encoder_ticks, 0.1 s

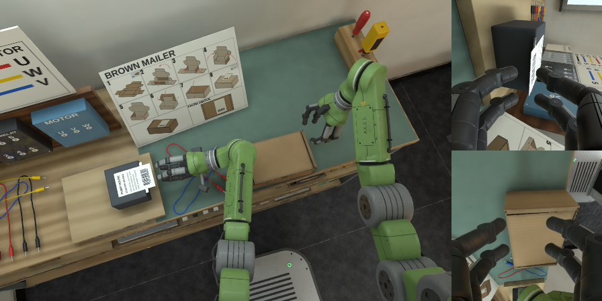R joints 9 9 61 41 128 160 -73, 549 -198 150, -9 31 -95, -100 -3 8, 46, tips 18 -31 146, 18 31 147, -18 31 146, -18 -31 146. L joints -19 13 27 45 61 127 56, 551 285 104, 9 96 -25, -2 26 97, 20, tips 18 18 147, 18 -19 147, -18 -18 147, -18 18 147. Torso joints 770. Base. Camera 259 161 1092, 30 -8 -95, -26 -97 0
2151,2149,2742,2510,3509,3871,1215,46,18,-31,146,18,31,147,-18,31,146,-18,-31,146,1832,2195,2350,2558,2745,3493,2690,20,18,18,147,18,-19,147,-18,-18,147,-18,18,147,770,0,0,2048

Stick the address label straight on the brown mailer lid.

2151,2150,2741,2509,3510,3871,1216,46,18,-31,146,18,31,146,-18,31,146,-18,-31,146,1847,2182,2354,2573,2756,3472,2693,17,18,16,146,18,-15,146,-18,-16,146,-18,16,146,770,0,0,2048
